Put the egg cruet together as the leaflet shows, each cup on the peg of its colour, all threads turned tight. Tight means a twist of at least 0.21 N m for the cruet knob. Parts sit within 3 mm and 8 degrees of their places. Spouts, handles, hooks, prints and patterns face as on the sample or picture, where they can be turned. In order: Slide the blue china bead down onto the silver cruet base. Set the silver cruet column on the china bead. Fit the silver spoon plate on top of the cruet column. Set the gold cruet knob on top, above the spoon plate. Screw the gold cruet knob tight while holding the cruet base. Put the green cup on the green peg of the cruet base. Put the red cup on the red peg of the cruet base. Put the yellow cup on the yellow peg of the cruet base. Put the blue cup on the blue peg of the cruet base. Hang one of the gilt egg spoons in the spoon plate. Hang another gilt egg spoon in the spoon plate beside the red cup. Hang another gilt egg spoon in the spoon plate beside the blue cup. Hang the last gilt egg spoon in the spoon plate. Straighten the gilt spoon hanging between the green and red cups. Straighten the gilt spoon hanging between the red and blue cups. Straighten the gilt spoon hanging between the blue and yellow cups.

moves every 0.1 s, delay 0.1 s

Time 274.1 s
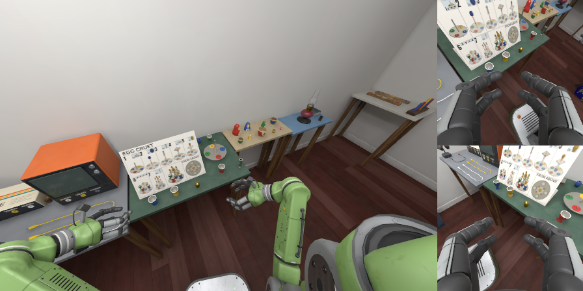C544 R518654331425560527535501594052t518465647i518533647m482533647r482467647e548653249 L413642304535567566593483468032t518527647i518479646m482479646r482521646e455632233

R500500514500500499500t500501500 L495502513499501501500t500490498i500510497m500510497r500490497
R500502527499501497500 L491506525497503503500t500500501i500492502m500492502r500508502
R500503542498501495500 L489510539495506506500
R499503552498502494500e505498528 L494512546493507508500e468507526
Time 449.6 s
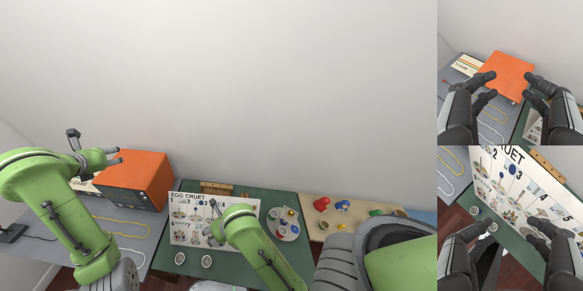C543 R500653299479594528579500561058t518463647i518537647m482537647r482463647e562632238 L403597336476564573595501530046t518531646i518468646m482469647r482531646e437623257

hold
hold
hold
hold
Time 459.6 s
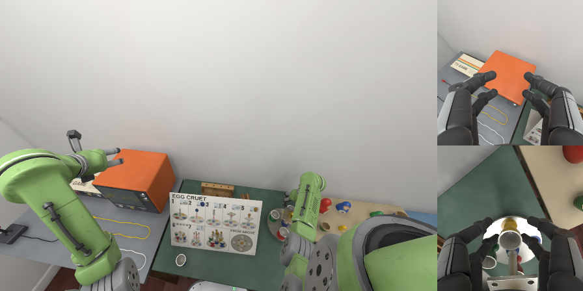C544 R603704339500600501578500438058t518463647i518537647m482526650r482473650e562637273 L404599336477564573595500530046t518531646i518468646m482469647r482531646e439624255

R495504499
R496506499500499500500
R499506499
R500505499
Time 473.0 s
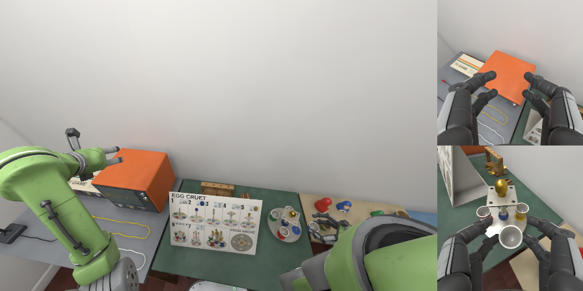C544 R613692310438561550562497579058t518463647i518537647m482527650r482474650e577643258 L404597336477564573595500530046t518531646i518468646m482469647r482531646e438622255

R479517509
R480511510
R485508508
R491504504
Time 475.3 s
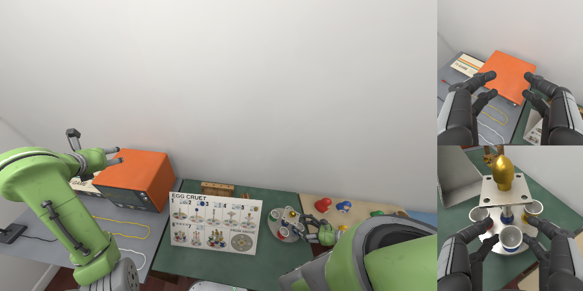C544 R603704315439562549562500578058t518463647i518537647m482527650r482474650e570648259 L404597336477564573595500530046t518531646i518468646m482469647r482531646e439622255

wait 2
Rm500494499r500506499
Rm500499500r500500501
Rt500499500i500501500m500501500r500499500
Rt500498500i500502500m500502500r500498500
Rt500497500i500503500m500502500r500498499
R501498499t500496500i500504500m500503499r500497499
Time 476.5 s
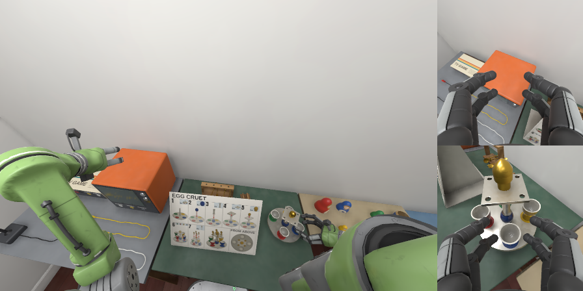C544 R606701313439562549562500578069t518457647i518542647m482533649r482468649e573647259 L404598336477564573595500530046t518531646i518468646m482469647r482531646e439622255

R512464491501496497500t500504500i500496500m500502499r500497499
R497460500502493492500t500504500i500496500
R482457507503489488500m500499500
R472455512503486486500
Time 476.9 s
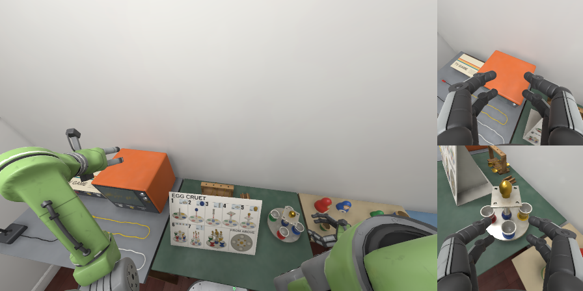C544 R611687310440565547558495581061t518462647i518539647m482538647r482462647e574640259 L404597336477564573595500530046t518531646i518468646m482469647r482531646e438622255

R464459515504482484500
R459468518504479483500
R455481522504477482500r500501500
R453492526504475482500
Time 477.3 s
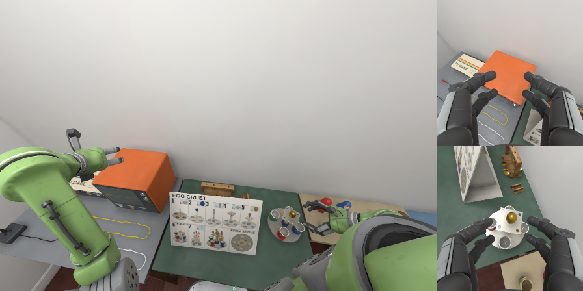C544 R598670315447576536534480592058t518463646i518537647m482537647r482462647e563630258 L404598336477564573595500530046t518531646i518468646m482469647r482531646e439622255

R453502529503473483500
R454508531502471483500
R456512533501470484500
R457514534500470485500
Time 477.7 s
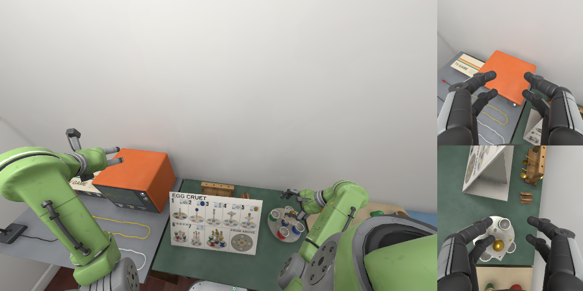C544 R579670327458588520490473596058t518463646i518537647m482537647r482463647e556636259 L404597336477564573595500530046t518531646i518468646m482469647r482531646e439622255

R458516534499470486500
R459517534499469487500
R458518532498468489500
R456518528496469490500
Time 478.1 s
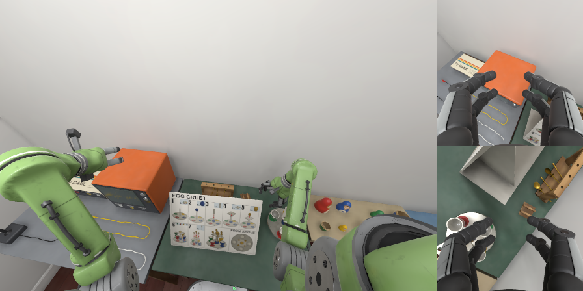C544 R562678341473596503445482581058t518463646i518537647m482537647r482463647e555640270 L404598336477564573595500530046t518531646i518468646m482469647r482531646e439622255

R453517523495469491500
R450516518494470493500
R448515511494472495500
R448513505494475496500
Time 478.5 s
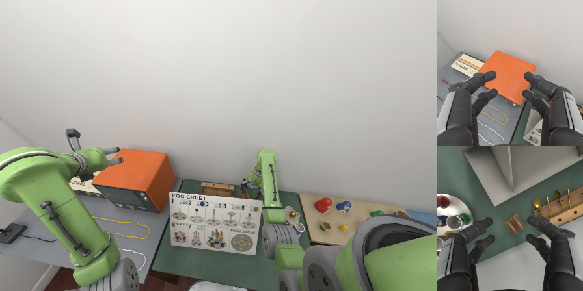C544 R542685351488598485413497549058t518463646i518537647m482537647r482463647e548639284 L404598336477564573595500530046t518531646i518468646m482469647r482531646e439622254

R454510499495481497500
R462507495496486498500
R472505493497491500500
R482503494498495500500
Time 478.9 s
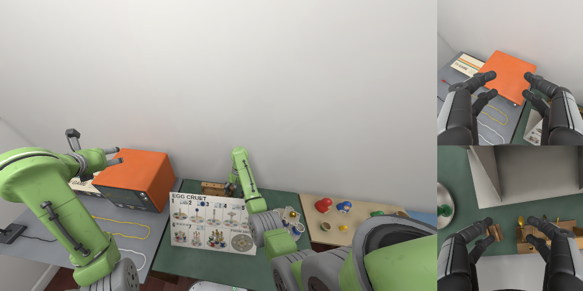C544 R523690351500597475402505520058t518463646i518537647m482537647r482463647e540636292 L404598336477564573595500530046t518531646i518468646m482469647r482531646e440622254

R490501496499497500500
R495500497
R498500498
hold
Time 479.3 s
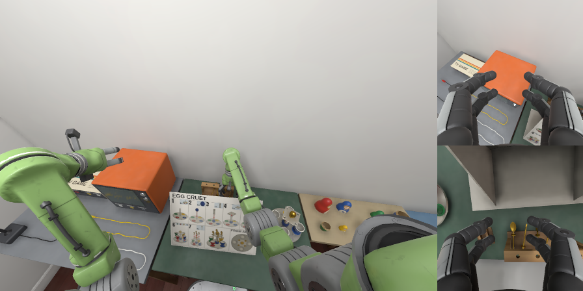C544 R517691350502596473401506515058t518463646i518537647m482537647r482463647e537636292 L404598336477564573595500530046t518531646i518468646m482469647r482531646e439622254

hold
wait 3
R502499499
hold
hold
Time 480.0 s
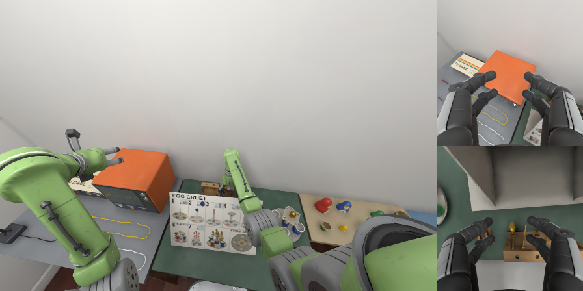C544 R517691350501596473401506515058t518463646i518537647m482537647r482463647e537636292 L404598336477564573595500530046t518531646i518468646m482469647r482531646e439622254

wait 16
R500500499
R499502499499500501500e499496503
R497504499498501501500
R496506499498502501500
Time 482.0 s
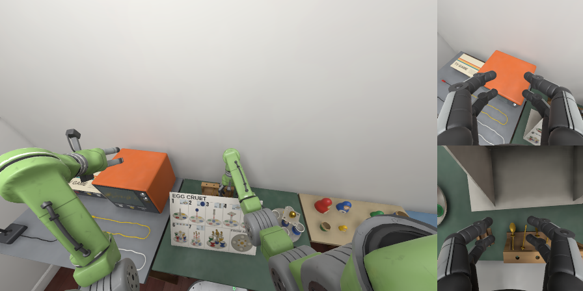C544 R517693350501596472401505515058t518463646i518537647m482537647r482463647e537636293 L404598336477564573595500530046t518531646i518468646m482469647r482531646e439623254

R497508499
R497507500499501501500
R498508500
R501509500501500500500
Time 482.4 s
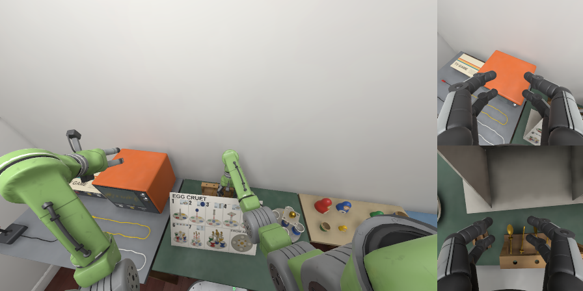C544 R515696350499595470402505517058t518463646i518537647m482537647r482463647e536636294 L404598336477564573595500530046t518531646i518468646m482469647r482531646e440623254

R502508499502499499500
R503507498503498499500
R504505498
R504504498502499500500
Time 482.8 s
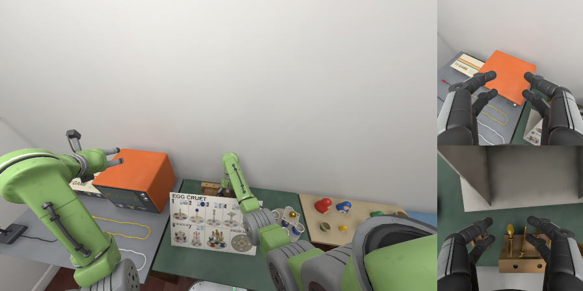C544 R516700350501596472401505515058t518463646i518537647m482537647r482463647e536638293 L404598336477564573595500530046t518531646i518468646m482469647r482531646e440623254

R502501499
hold
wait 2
Re499495501 Le500501501
hold
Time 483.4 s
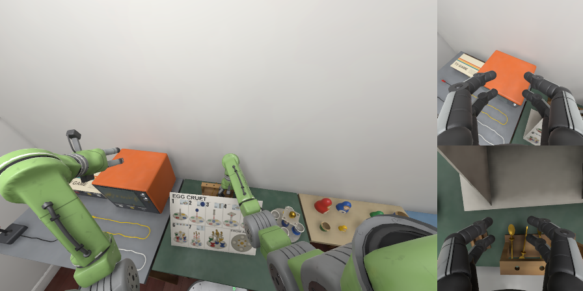C544 R517701350501596473401505515058t518463646i518537647m482537647r482463647e537639292 L404598336477564573595500530046t518531646i518468646m482469647r482531646e440623254

hold
hold
hold
hold
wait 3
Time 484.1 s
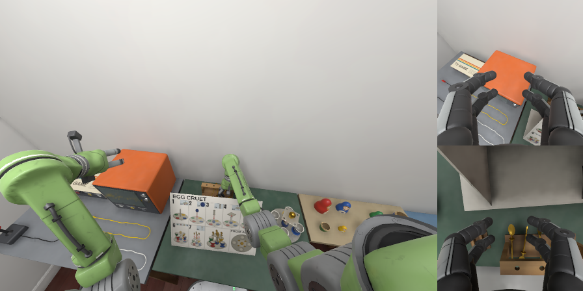C544 R517702350501596473401505515058t518463646i518537647m482537647r482463647e537638292 L404599336477564573595500530046t518531646i518468646m482469647r482531646e439624254

hold
R500500499
R500500500
R499501501
R499501501499500500500
R499501501
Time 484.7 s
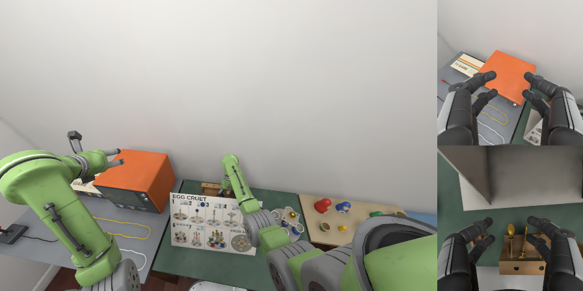C544 R516702351501596473401505515058t518463646i518537647m482537647r482463647e537638293 L404599336477564573595500530046t518531646i518468646m482469647r482531646e439624254

hold
R500499499
R501497498501500500500
R502497497
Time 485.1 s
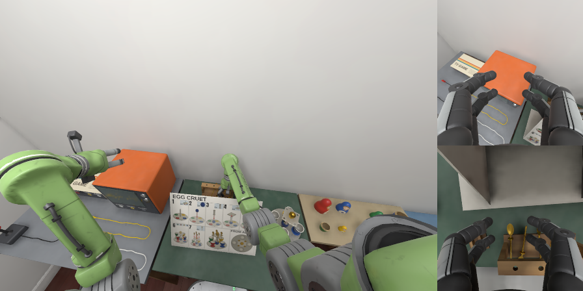C544 R516702351501596473401505515058t518463646i518537647m482537647r482463647e536638293 L404599336477564573595500530046t518531646i518468646m482469647r482531646e439624254

R503498496
Re500479499
hold
Re499478501
Re500478501
Re500478501
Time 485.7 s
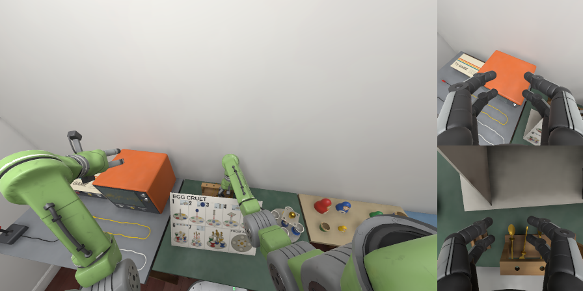C544 R517702350501596473401505515058t518463646i518537647m482537647r482463647e537638292 L404599336477564573595500530046t518531646i518468646m482469647r482531646e439624254

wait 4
R500499499
R498499499 B500498500
R495499499 B499496500
R494500500 B498493500
R493500500 B497491500
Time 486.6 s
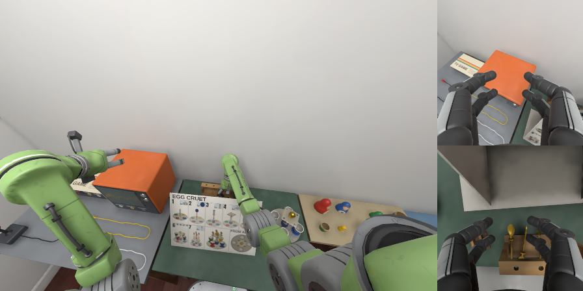C544 R516702350501596473401505515058t518463646i518537647m482537647r482463647e537638292 L404599336477564573595500530046t518531646i518468646m482469647r482531646e440624254

R491499500 B497490500
R490499501501500500500 B496489500
R488499501 B496487500
R485499501 B496486500
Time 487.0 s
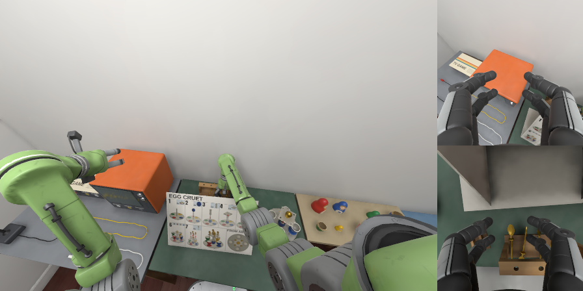C544 R511702351501596473401505515058t518463646i518537647m482537647r482463647e534637294 L404599336477564573595500530046t518531646i518468646m482469647r482531646e439624254

R485500501 B496485500
R485500502 B495485500
R485499502 B495484500
R485499501 B495484500
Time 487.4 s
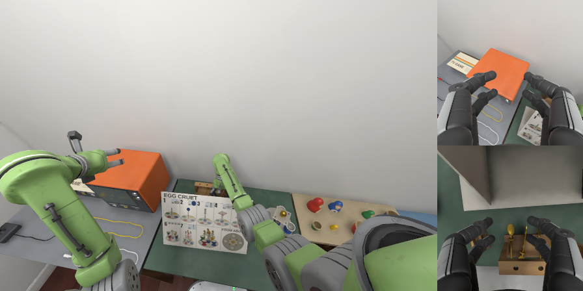C544 R505702352502596474401506514058t518463646i518537647m482537647r482463647e531635296 L404599336477564573595500530046t518531646i518468646m482469647r482531646e440624254

R485499500 B496485500
R485499501 B496486500
R486499502 B496486500
R486499502 B496486500
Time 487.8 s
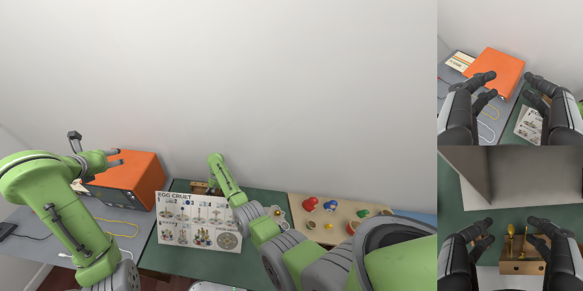C544 R498702353501596474401505514058t518463646i518537647m482537647r482463647e527633298 L404599336477564573595500530046t518531646i518468646m482469647r482531646e439624254

R488499501 B496488500
R490499500 B497490500
R492499499 B497492500
R493499500 B498493500
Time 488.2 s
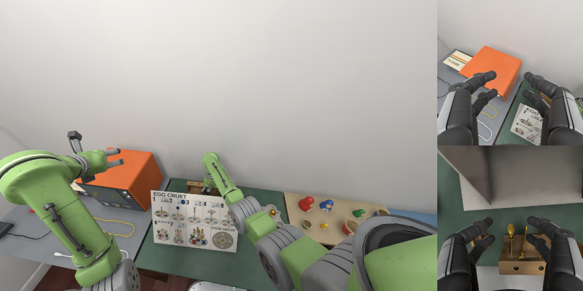C544 R493702353501596474401505514058t518463646i518537647m482537647r482463647e524631300 L404599336477564573595500530046t518531646i518468646m482469647r482531646e439624254

R495500500 B498495500
hold
hold
R500499499
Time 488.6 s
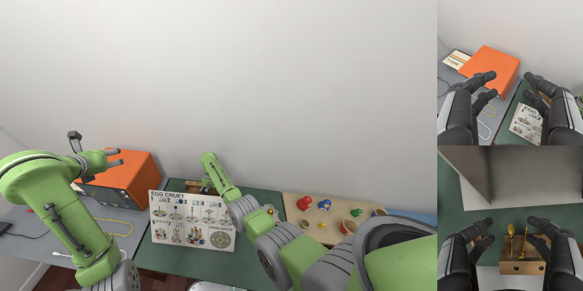C544 R491702354501596474401505515058t518463646i518537647m482537647r482463647e523630301 L404599336477564573595500530046t518531646i518468646m482469647r482531646e439624254

hold
hold
hold
hold
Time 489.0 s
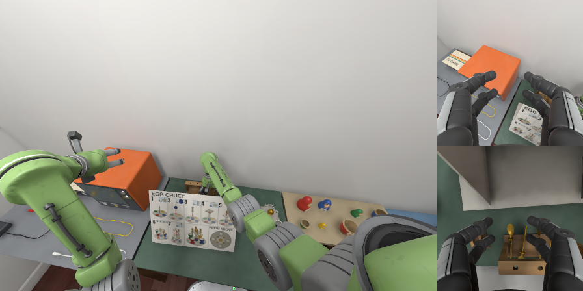C544 R491702354501596474401505515058t518463646i518537647m482537647r482463647e524630301 L404599336477564573595500530046t518531646i518468646m482469647r482531646e440624254

R502509499t500504500i500496500m500495500r500505500
R502519499t500510500i500490500m500490500r500510500
R502524499t500512500i500488500m500488500r500512500
R501523499t500503499i500495499m500495499r500505499
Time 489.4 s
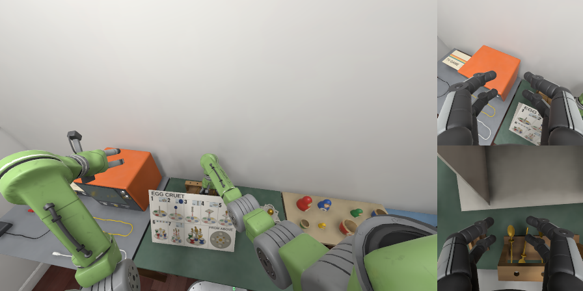C544 R491706354501596473401505514051t518467647i518534647m482533647r482467647e523630302 L404599336477564573595500530046t518531646i518468646m482469647r482531646e439624254

R501521499t500512497i500482495m500482495r500518495
R501517499t500503500i500497500m500497500r500503500
R502511499t500508498i500489497m500489497r500511497
R502506498t500497502i500505502m500505502r500495502
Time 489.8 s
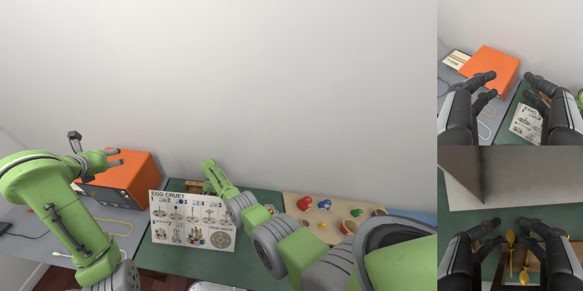C544 R491715354501596473401505515024t518479645i518519644m482519645r482481645e522629304 L404599336477564573595500530046t518531646i518468646m482469647r482531646e440624254

R501502499
hold
Ri500502501
hold
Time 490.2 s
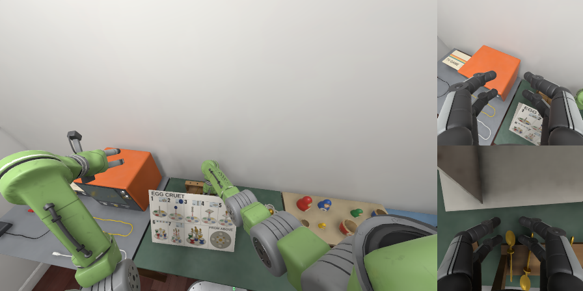C544 R491717354501596474401505515031t518476647i518523646m482523646r482477646e522628305 L404599336477564573595500530046t518531646i518468646m482469647r482531646e440624254

Rm500492500r500508500
hold
Rm500491500r500509500
Rm500490499r500510499
Rm500490498r500510498
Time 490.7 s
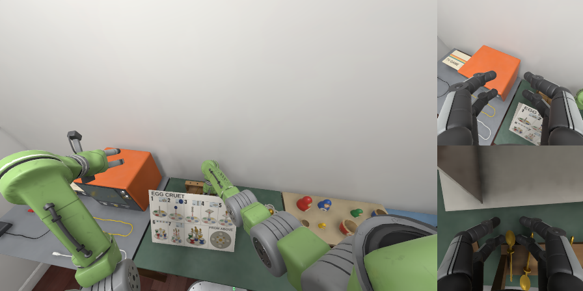C544 R491717354501596474401505515032t518476647i518524646m482516647r482484647e522628305 L404599336477564573595500530046t518531646i518468646m482469647r482531646e440624254

Rm500490498r500509498
hold
Rm500492498r500508498
Rm500489496r500512496
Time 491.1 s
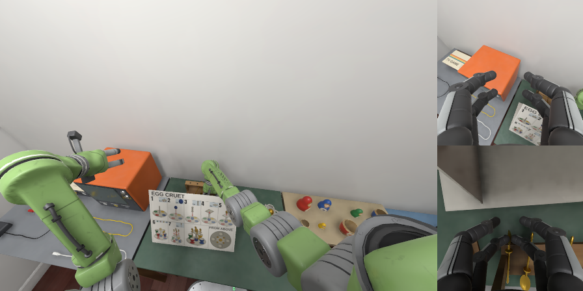C544 R491717354501596474401505515032t518476647i518524646m482508646r482491646e522628305 L404599336477564573595500530046t518531646i518468646m482469647r482531646e440624254

Rm500487494r500513494
Rm500486493r500514493
hold
hold
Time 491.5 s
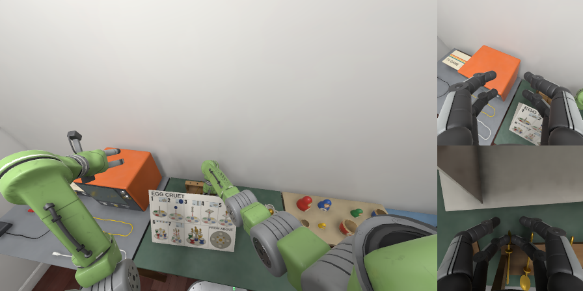C544 R491717354501596474401505515032t518476647i518524646m482507646r482492646e522628305 L404599336477564573595500530046t518531646i518468646m482469647r482531646e440624254

R493493495498502501500
R484487492496505502500
R478486490494511503500
R476487489493516503500
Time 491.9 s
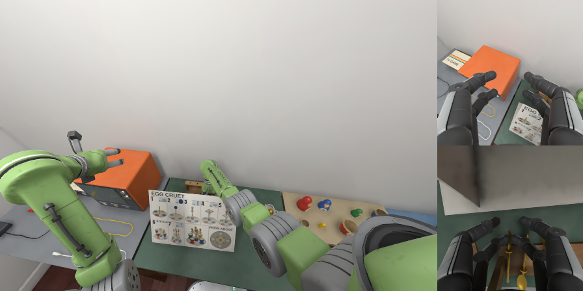C544 R488715352499596471402505518032t518476647i518524646m482507646r482493646e521627305 L404599336477564573595500530046t518531646i518468646m482469647r482531646e440624254

R475487489493518503500
R476487490494518503500
R479489490495519503500
R482489491495521504500
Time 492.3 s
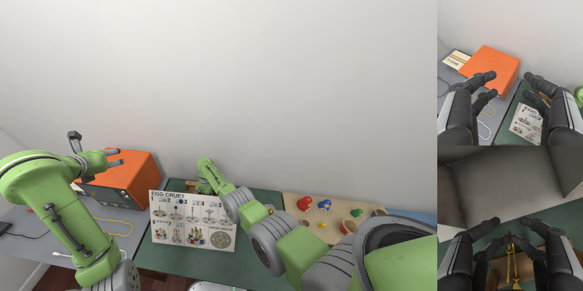C544 R477709348487592464409504541032t518476647i518524646m482507646r482493646e519625306 L404599336477564573595500530046t518531646i518468646m482469647r482531646e440624254

R484487493495522505500
R486481495494521506500
R493469499494514505500
R500457503495505505500
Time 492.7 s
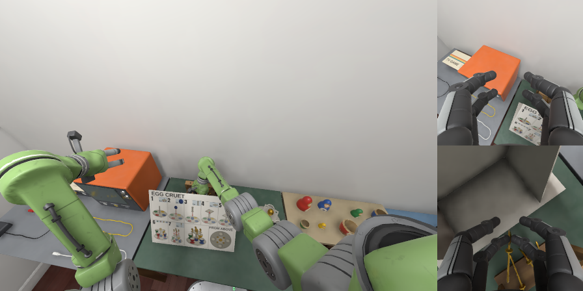C544 R469704345470588464426502567032t518476647i518524646m482507646r482493646e522629302 L404599336477564573595500530046t518531646i518468646m482469647r482531646e440624254

R506450507496501505500e506491506
R510450507496499505500
R515457506500496503500
R520465504506491501500
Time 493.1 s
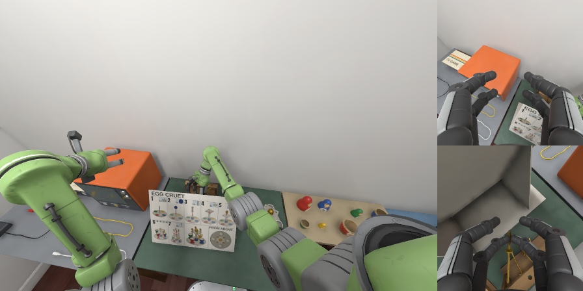C544 R470684348462584460429502570032t518476647i518524646m482507646r482493646e525626302 L404599336477564573595500530046t518531646i518468646m482469647r482531646e440624254

R530469501515482498500
R537470499523474496500
R539473498526469493500
R537476497525467490500
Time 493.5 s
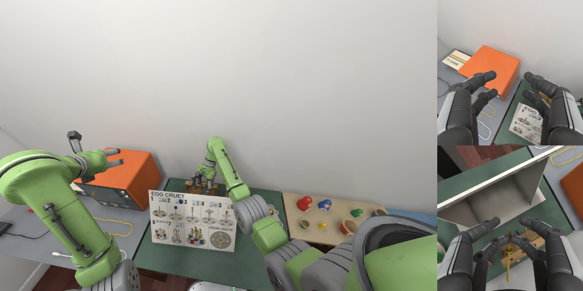C544 R481671349472591471415490552032t518476647i518524646m482507646r482493646e529625297 L404599335477564573595500530046t518531646i518468646m482469647r482531646e440624254

R534478497523466487500
R532481497521465485500
R530483497519465483500
R530484496517465481500
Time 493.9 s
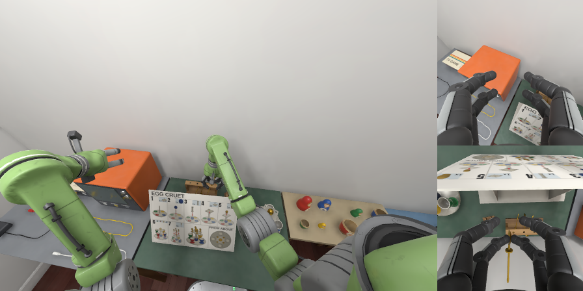C544 R496662349495600497400495503032t518476647i518524646m482507646r482493646e531626286 L404599336477564573595500530046t518531646i518468646m482469647r482531646e439624254

R530484495514466478500
R529485495513466476500
R529487495511467473500
R529488495509468471500
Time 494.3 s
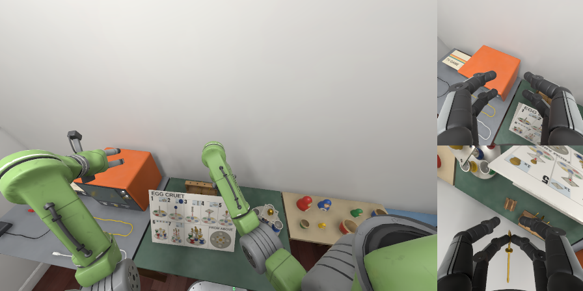C544 R509655348519595523413527458032t518476647i518524646m482507646r482493646e532631276 L404599336477564573595500530046t518531646i518468646m482469647r482531646e439624254

R528489495507470469500
R528490494505472468500
R527491493503474465500
R527492491502476464500
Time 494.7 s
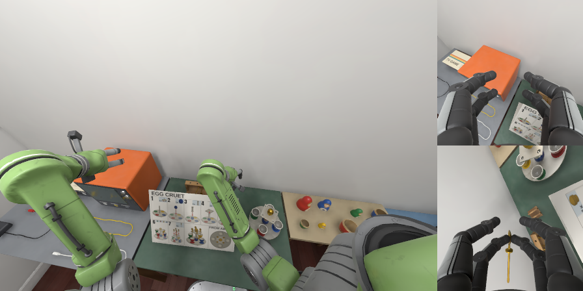C544 R521650347541579546457561434032t518476647i518524646m482507646r482493646e534645269 L404599336477564573595500530046t518531646i518468646m482469647r482531646e439624254

R527494490501478463500
R527496488500481462500
R526498487499484460500
R525501486498486459500
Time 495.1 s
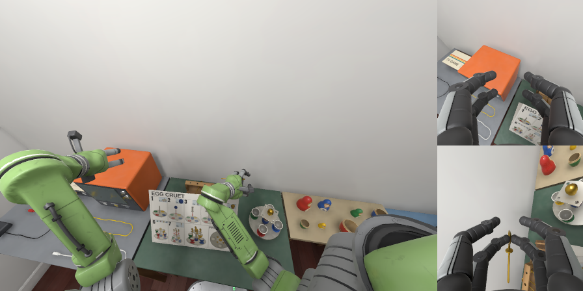C544 R533646344558551564516569430032t518476647i518524646m482507646r482493646e543652256 L404599336477564573595500530046t518531646i518468646m482469647r482531646e440624254

R525505483497489459500
R525508480496492458500
R526511477496496458500
R526514473496499459500
